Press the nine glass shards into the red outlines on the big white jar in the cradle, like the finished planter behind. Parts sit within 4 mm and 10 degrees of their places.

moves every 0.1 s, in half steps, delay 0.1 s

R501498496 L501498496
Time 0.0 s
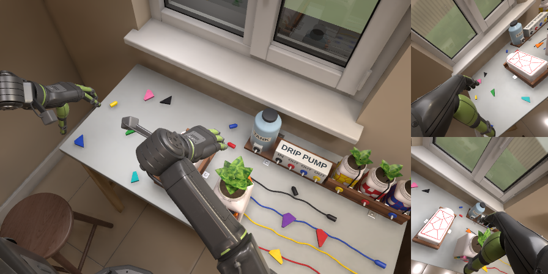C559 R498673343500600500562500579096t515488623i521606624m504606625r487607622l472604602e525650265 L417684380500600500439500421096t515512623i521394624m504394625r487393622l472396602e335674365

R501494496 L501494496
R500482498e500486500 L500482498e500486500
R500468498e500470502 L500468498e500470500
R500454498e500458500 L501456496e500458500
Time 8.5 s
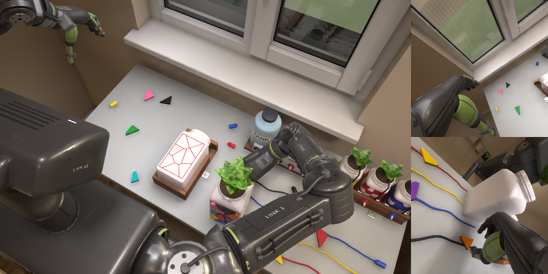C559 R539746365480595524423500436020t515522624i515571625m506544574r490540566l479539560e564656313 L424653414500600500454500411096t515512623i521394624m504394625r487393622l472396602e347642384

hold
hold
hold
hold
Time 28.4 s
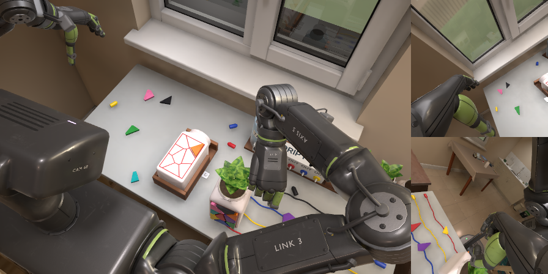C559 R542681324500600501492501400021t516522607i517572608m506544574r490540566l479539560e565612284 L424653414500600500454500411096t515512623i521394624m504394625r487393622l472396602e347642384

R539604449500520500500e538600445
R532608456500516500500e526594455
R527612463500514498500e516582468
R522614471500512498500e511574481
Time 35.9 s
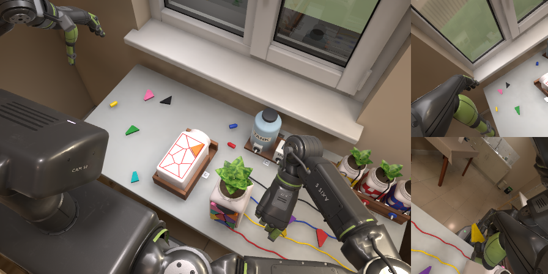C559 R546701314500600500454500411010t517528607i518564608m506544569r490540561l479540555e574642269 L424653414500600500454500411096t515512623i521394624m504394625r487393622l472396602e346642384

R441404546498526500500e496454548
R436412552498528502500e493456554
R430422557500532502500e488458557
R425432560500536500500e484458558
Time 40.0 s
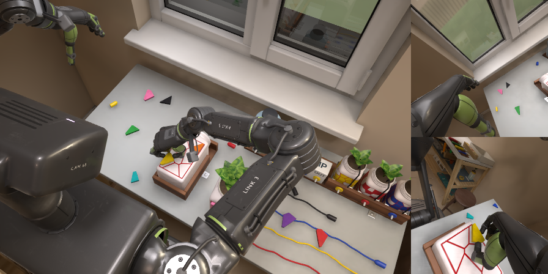C559 R474730373500600500400500504010t517528607i518564608m506544569r490540561l479540555e548644333 L424653414500600500454500411096t515512623i521394624m504394625r487393622l472396602e346642384

R500506498
hold
hold
R501498496
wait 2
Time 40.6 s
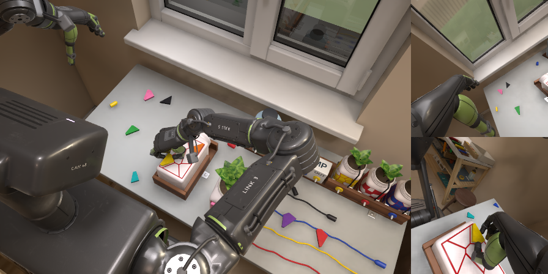C559 R474732373500600500400500504010t517528607i518564608m506544569r490540561l479540555e547646334 L424653414500600500454500411096t515512623i521394624m504394625r487393622l472396602e346642384

R502498498502498500500
hold
R500500498
R500502498500498500500
R500502498
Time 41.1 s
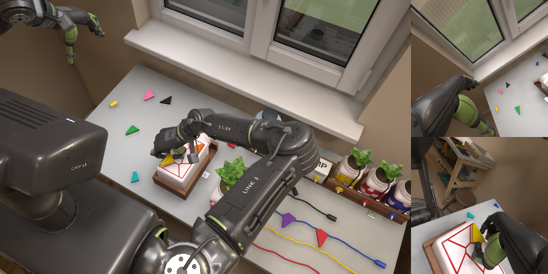C559 R474732373500600500400500503010t517528607i518564608m506544569r490540561l479540555e547646333 L424653414500600500454500411096t515512623i521394624m504394625r487393622l472396602e346642384

R500502498
hold
R501502496
hold
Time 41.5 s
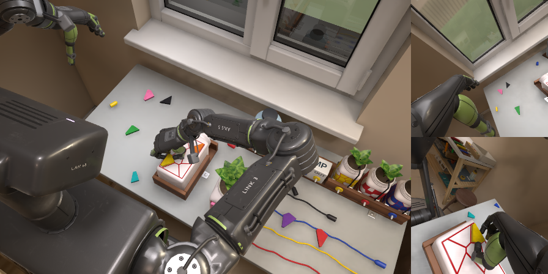C559 R474733373500600500400500502010t517528607i518564608m506544569r490540561l479540555e547647334 L424653414500600500454500411096t515512623i521394624m504394625r487393622l472396602e346642384

hold
hold
hold
hold
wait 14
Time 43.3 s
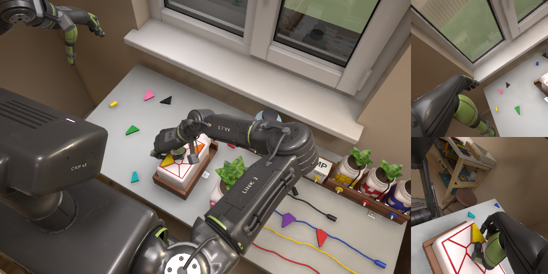C559 R474733373500600500400500502010t517528607i518564608m506544569r490540561l479540555e547647334 L424653414500600500454500411096t515512623i521394624m504394625r487393622l472396602e346642384

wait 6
Li499500500m500505500r500501500
Li497500500m500529496r500518501l500505503
Li496500500m501553477r500547490l503533506
Li495500500m502552460r502562461l507560489
Lm502530456r503543450l507556460
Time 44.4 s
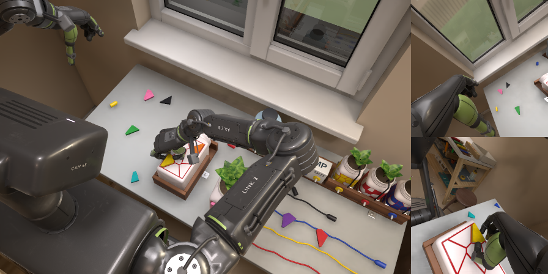C559 R474733373500600500400500502010t517528607i518564608m506544569r490540561l479540555e547647334 L424653414500600500454500411081t515512623i518395624m505438611r487430617l474419609e346642384

Lm501510472r502517459l502528455
Lm500501489l501504470
Lm500500497l500499492
Lr500500497l501500496
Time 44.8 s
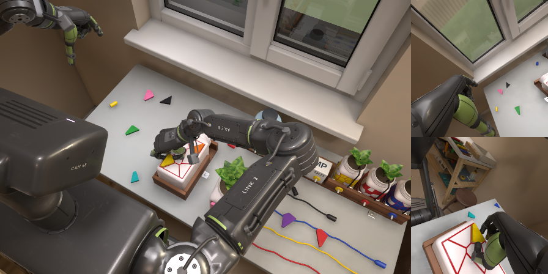C559 R474733373500600500400500502010t517528607i518564608m506544569r490540561l479540555e547647334 L424653414500600500454500411072t515512623i515395624m506456575r490460568l478461562e346642384

hold
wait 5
Rt501501499m500500499r500501499l500500499 Lt500497501i500503501
Ri500499500
Rt500499500i500501500m500500501r500499500l500500501 Li500502501
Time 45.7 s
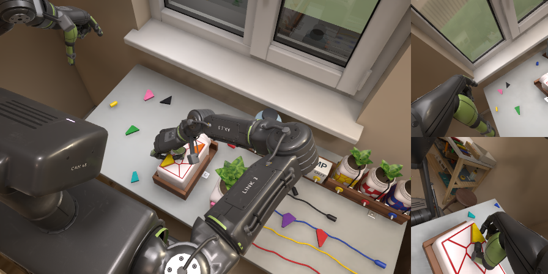C559 R474733373500600500400500502010t517528607i518564608m506544569r490541561l479540555e547647334 L424653414500600500454500411071t515512623i515395624m506456575r490460566l479461560e346642384

Rt499497500i500502500m500500501r500499501l500500501
Rt499495501i500505500
Rt499496500i499504500
hold
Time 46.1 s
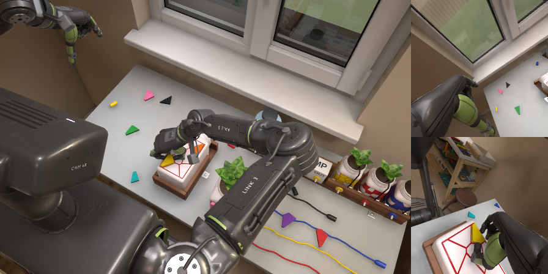C559 R474733373500600500400500502014t517526607i518566608m506544569r490540561l478540556e547647334 L424653414500600500454500411068t515509624i515397625m506456575r490460566l479461560e346642384

hold
Ri500501500 Lt500499500i500501500
R500490498 L503504496500506500500t500488501i500512501
R500476498 L503512496500514500500t500487500i500513499
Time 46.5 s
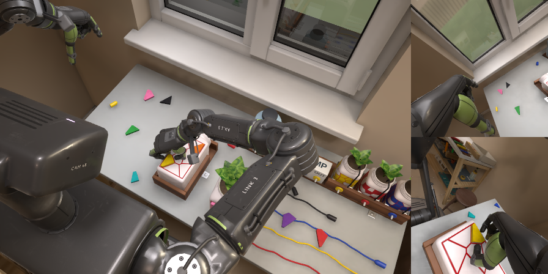C559 R474733373500600500400500502018t517523607i517569607m506544569r490540561l478540556e547647334 L424653414500600500454500411066t515508624i515399625m506456575r490460566l479461560e346642384

R502456498i500501500m500500502r500500501l500500501 L503526496500526500500t500489497i500512495
R503436496m500500503r500500502l500500502 L505542497500540500500t499492491i500512484
R507414495500502500500t500501500m500500504 L506560497500552500500t500489483i501511484
R513394494r500500502 L508574497500564500500t500491486i501509489
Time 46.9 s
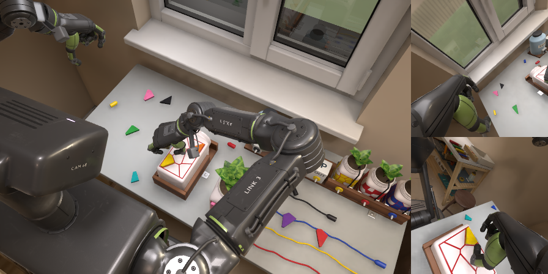C559 R475722373500600500400500502018t517523607i517570608m506544572r490540563l478540557e548641332 L425661414499600500434499425039t515492619i515419615m506456575r490460566l479461560e343644381

R521386493500504500500r500500502l500500501 L510582497502570498500t501489490i501509496
R528386490500506502500m500500501 L510588497502570498500t500498499i500501499
R536388487500508500500r500500502 L510590497500570500500t501494498i501504498m500500498r500499498l500500498
R545392484500512500500l501499501 L510592497500568500500t500496499i500502500m500501500r500499500l500499500
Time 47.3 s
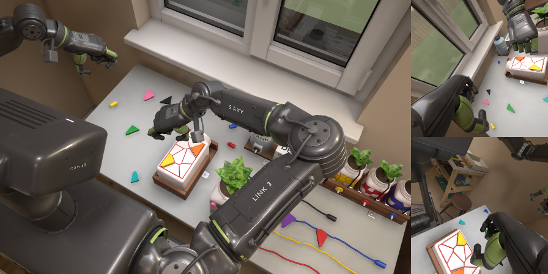C559 R479699372500600501400500506018t517524607i517570608m506544574r490540565l478540558e553627324 L427679414500600500406500466026t516482608i516427607m506456574r490460566l479461560e338649376

R553396481498514500500 L510594497502568500500r500500501l500500501
R562402478498514500500 L509598495502566500500t500498500i500501501m500500501l500500501
R570410475500516500500 L509598495500564500500t500501500i500502500e531530526
R578416474500520500500 L506602497500562500500t501496499i501507498m500500497r500500498l500500498
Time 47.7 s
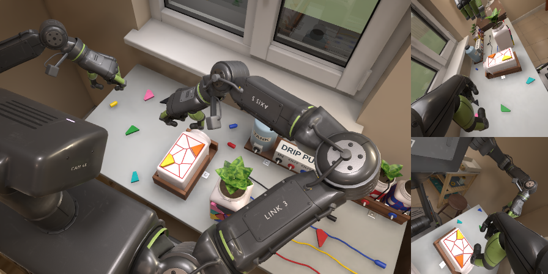C559 R491677368500600501401500517017t517524607i517570608m506544574r490540566l479539559e559617310 L429700414500600500401500515019t516477606i517430608m506457574r490460566l479461560e342655380

R585424471498520500500 L508602497502558500500t500499499i500502499m500500499r500500499l500500499
R591434470498522500500 L508606497502554500500t501499500i500498500m500500501r500500501l501500500
R595444469500524500500 L506610497502548500500t500501501i499496501r500500501
R601452467500526500500 L505612497502544500500m500500501l500500501
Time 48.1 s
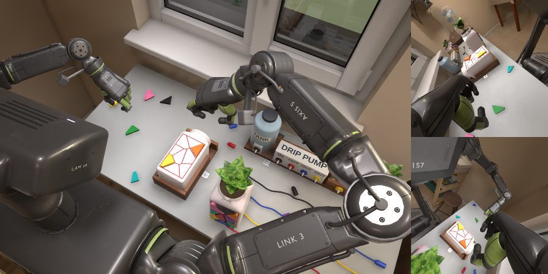C559 R510662362499600501405499532017t517524607i517570608m506544574r490540566l479539559e565615292 L431723414500600500416500554017t517476606i517431607m506457574r490460566l479461559e351664386

R606462466498526500500 L503606496502534500500
R606470466498526500500 L502596498502524500500e543540510
R608480466500526498500 L500580498502516500500e535530507
R610492464500526498500 L500560498
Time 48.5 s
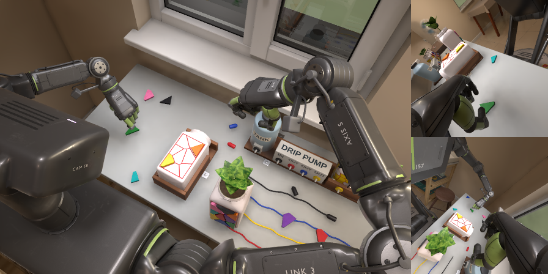C559 R532654355499600501414499550017t517524607i517570608m506544574r490540566l479539559e569618276 L432746413500600500430500572018t517476607i517430607m506457574r490460566l478461560e361675389

R608506464498528500500 L500536498500502500500
R606518464498528500500 L500514498
R593530468500524498500
R578546474500520498500
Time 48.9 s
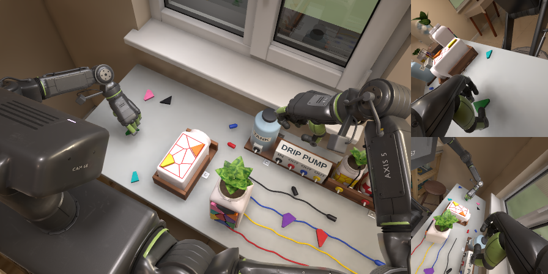C559 R555657348499600501426499567017t517524607i517570608m506544574r490540566l479539559e571626264 L432753413500600500432500573018t517476607i517430607m506457574r490460566l478461560e365678389

R553550483498514498500
R528546490
R508530497500502498500e499504494
R500512498
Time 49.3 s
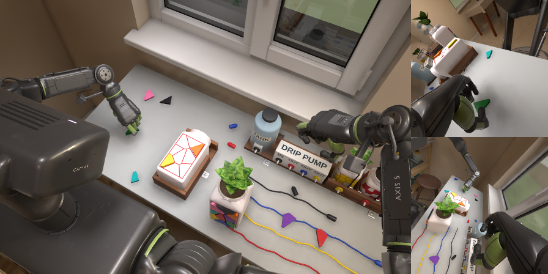C559 R566667345499600500431499573017t517524607i517570608m506544574r490540566l479539559e572632258 L432752413500600500432500573018t517476607i517430607m506457574r490460566l478461560e365678389

hold
R496498497500500500500
L498498500
R498498500
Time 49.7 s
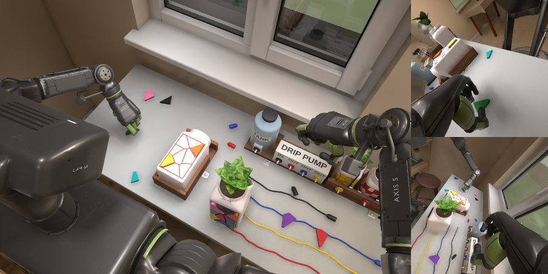C559 R566668345500600500431500573017t517524607i517570608m506544574r490540566l479539559e571632257 L432752413500600500432500573018t517476607i517430607m506457574r490460566l478461560e365679389

hold
R496498501 L498496498
hold
hold
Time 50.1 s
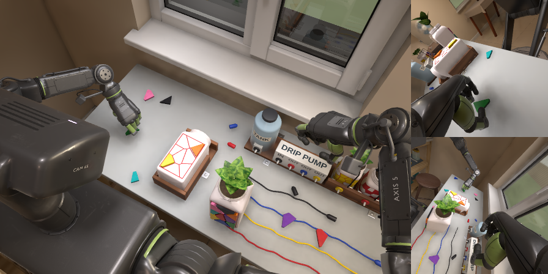C559 R565668345500600500432500573017t517524607i517570608m506544574r490540566l479539559e571632258 L432752413500600500432500573018t517476607i517430607m506457574r490460566l478461560e365679389

L498498500
hold
L498500500
L498502500
L496506499
L496508499
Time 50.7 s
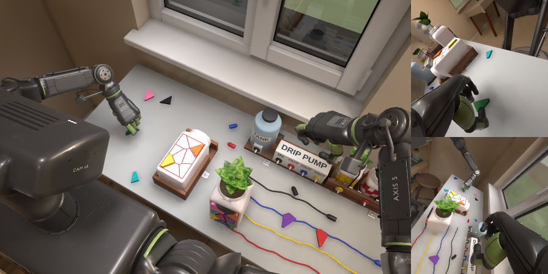C559 R565668345500600500431500573017t517524607i517570608m506544574r490540566l479539559e571632258 L432752414500600500432500573018t517476607i517430607m506457574r490460566l478461560e365679389

L496508499
L496508501
L496508501
L498506500
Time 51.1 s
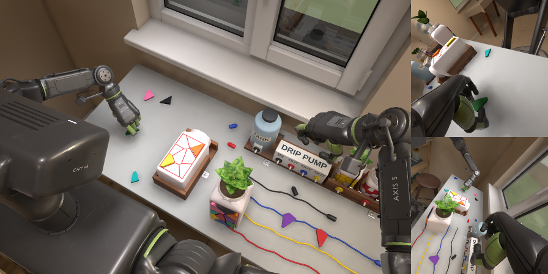C559 R565668345500600500431500573017t517524607i517570608m506544574r490540566l479539559e571632258 L431755414500600500432500573018t517476607i517430607m506457574r490460566l478461560e365680389

L498506500
L500506500
L504508499
L506508499502500500500
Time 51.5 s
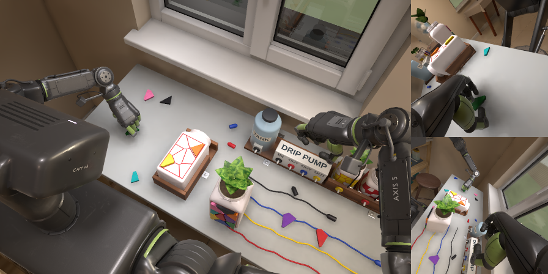C559 R565668345500600500431500573017t517524607i517570608m506544574r490540566l479539559e571632258 L431756414500600500432500573018t517476607i517430607m506457574r490460566l478461560e366680389

L504506499
L504506499
L504506499
L504506499
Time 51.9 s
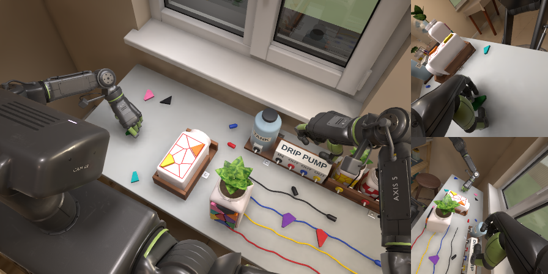C559 R565668345500600500431500573017t517524607i517570608m506544574r490540566l479539559e571632258 L432758414500600500432499573018t517476607i517430607m506457574r490460566l478461560e367681389

L504506499
L504506499
L498498500
Li500499501
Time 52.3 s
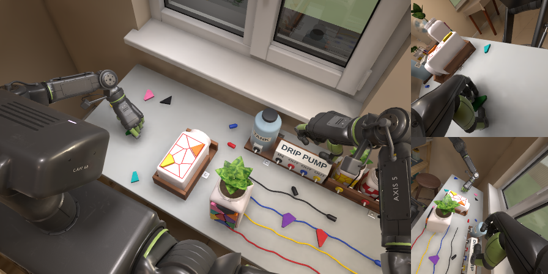C559 R565668345500600500431500573017t517524607i517570608m506544574r490540566l479539559e571632258 L434759414500600500432500573018t517477606i517431607m506457574r490460566l478461560e369682389

L496498499i500499501
hold
hold
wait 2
L498500500t501495500i500504501
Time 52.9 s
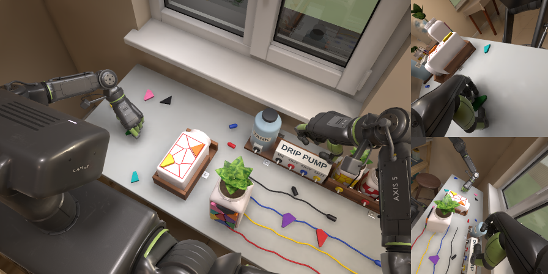C559 R565668345500600500431500573017t517524607i517570608m506544574r490540566l479539559e571632258 L433759414500600500432499573018t517477607i517430607m506457574r490460566l478461560e368682389

hold
Li500505500
Lt500498500i501505500
Li501505500
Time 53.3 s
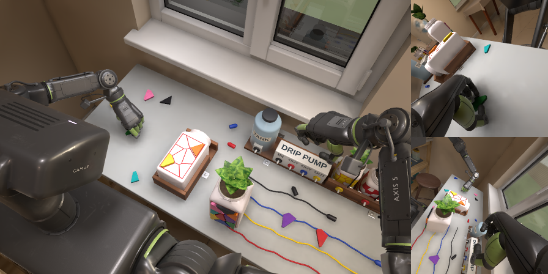C559 R566668345500600500432499573017t517524607i517570608m506544574r490540566l479539559e571632258 L433759414500600500432500573011t518472607i517434608m506457574r490460566l478461560e368682389

Lt500498500i501505500
Lt500497500i500505501
Lt500500499i499500500
Lt500499499i500502499m500500498r500500499l501500499
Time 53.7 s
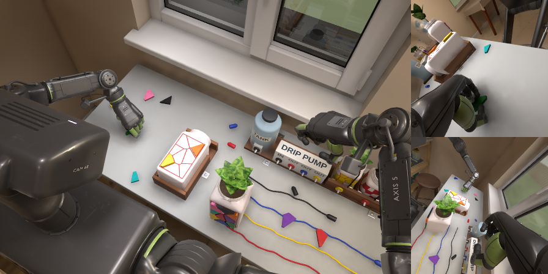C559 R565668345500600500432500573017t517524607i517570608m506544574r490540566l479539559e571632258 L433759414500600500432500573008t517471607i518438608m506457574r490460566l478461560e368682389

Lm500500497r500500497l501500497
Lt500498499i500503499m500500497
Lt500498499m500500497r500500497l500500497
Lm500500497r500499498l500499498
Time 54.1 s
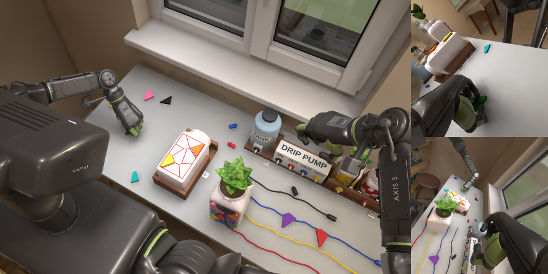C559 R565668345500600500431500573017t517524607i517570608m506544574r490540566l479539559e571632258 L433759414500600500432500573008t518470607i518438608m506457571r490460563l479461557e368682389

Lr500499498
hold
L498498498
L498486498
L498470498
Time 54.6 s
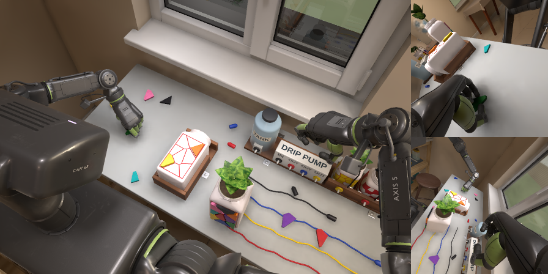C559 R565668345500600500431500573017t517524607i517570608m506544574r490540566l479539559e571632258 L433759414500600500432499573008t518470607i518438608m506457569r490459561l479460555e368682389

L502446498500500498500
L507428493500498498500
L517410480500494500500
L529400468500490500500
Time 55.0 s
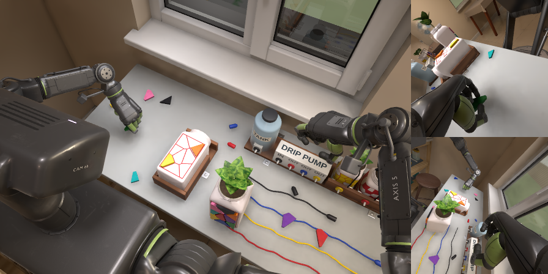C559 R565668345500600500431500573017t517524607i517570608m506544574r490540566l479539559e571632258 L434749414500600501431500573007t518470606i518438608m506457569r490459561l479460555e364678389

L542402455498486500500e481464504
L552412443498482500500e489466507
L560426433498478500500
L567438426498476498500
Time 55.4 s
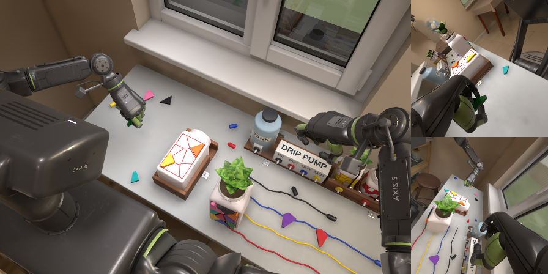C559 R565668345500600500431500573017t517524607i517570608m506544574r490540566l479539559e571632258 L442729405500600501425499566007t518470606i518438608m506457569r490459561l479460555e360671390

L571452423498476498500
L574462419498474500500
L576472415500474500500
L576482415500474500500
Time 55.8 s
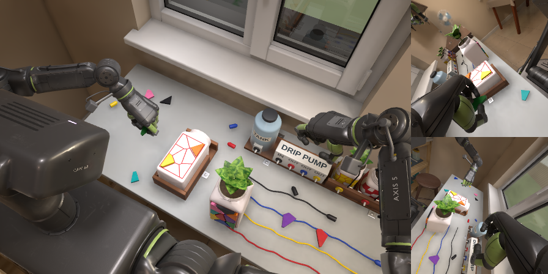C559 R565668345500600500431500573017t517524607i517570608m506544574r490540566l479539559e571632258 L457719388500600500414500551007t518470606i518438608m506457569r490459561l479460555e364669392

L578494414498472500500
L576504415498472498500
L567518422498474498500
L553528437500480500500e569536499
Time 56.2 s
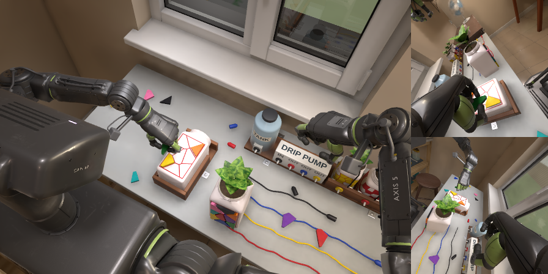C559 R566668345500600500431500573017t517524607i517570608m506544574r490540566l479539559e571632258 L474717370500600500406500533007t518470606i518438608m506457569r490459561l479460555e379674396

L536534456500486500500e549532495
L519534476500492498500
L505530491
L498518498
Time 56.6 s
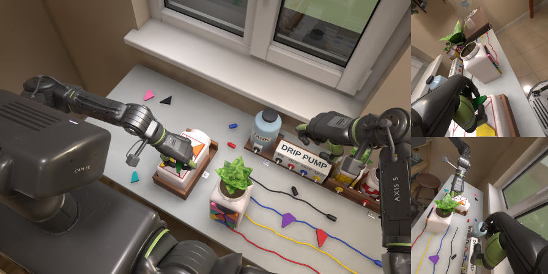C559 R566668345500600500432499573017t517524607i517570608m506544574r490540566l479539559e571632258 L483724361500600500403500523007t518470606i518438608m506457569r490459561l479460555e390681395

L496508499
hold
hold
L498498500500498500500
L500500502499498494500
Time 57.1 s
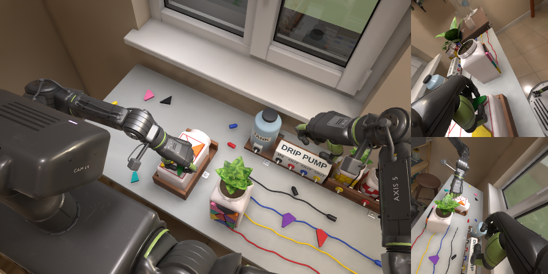C559 R566668345500600500431500573017t517524607i517570608m506544574r490540566l479539559e571632258 L484727360500600500403500522007t518470606i518438608m506457569r490459561l479460555e389683394

L501502504500498488500
L501504506500496484500
L501502506500496484500
L499504504
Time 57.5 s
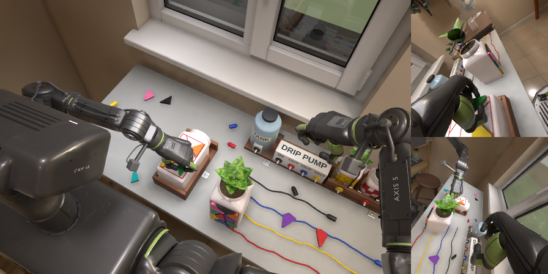C559 R566668345500600500432499573017t517524607i517570608m506544574r490540566l479539559e571632258 L485728361507600500402507520007t518470606i518438608m506457569r490459561l479460555e386685393

L500506500
L498508498
L498506498
L496504499
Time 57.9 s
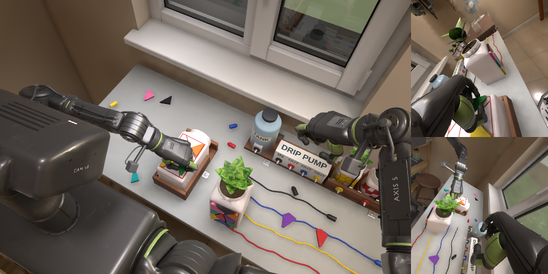C559 R566668345500600500431499573017t517524607i517570608m506544574r490540566l479539559e571632258 L485729362511599500402511519007t518470606i518438608m506457569r490459561l479460555e384686392

L496504499
hold
L498502500
L500502500
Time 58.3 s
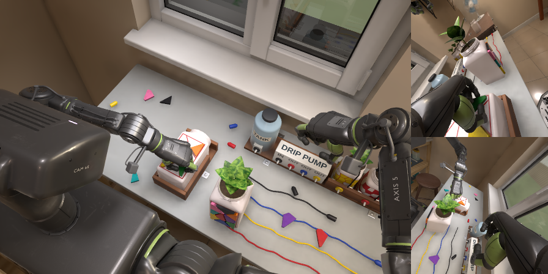C559 R566668345500600500432500573017t517524607i517570608m506544574r490540566l479539559e571632258 L485731362511599500402511519007t518470606i518438608m506457569r490459561l479460555e384687391

L498504500
L498504500
L498504500
L498502498
